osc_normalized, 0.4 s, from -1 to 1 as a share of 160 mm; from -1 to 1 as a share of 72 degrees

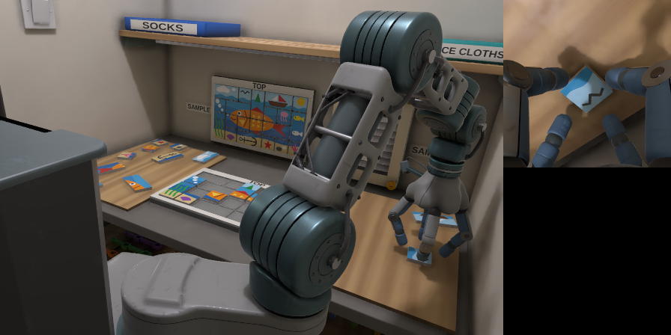R 486 -309 46, 0 0 -100, 5 -100 0, 60, tips 0 -39 157, 39 0 157, 0 39 157, -39 0 157. Base. Camera -268 -282 455, 83 42 -37, 47 -88 6

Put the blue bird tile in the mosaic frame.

[0.001, 0.008, -0.098, 0.000, 0.000, 0.000, 0.32, 0.000, 0.031, -0.001, -0.034, 0.000, -0.001, 0.000, -0.033, -0.001, 0.027, 0.000, -0.001, 0.000, 0.000, 0.000]
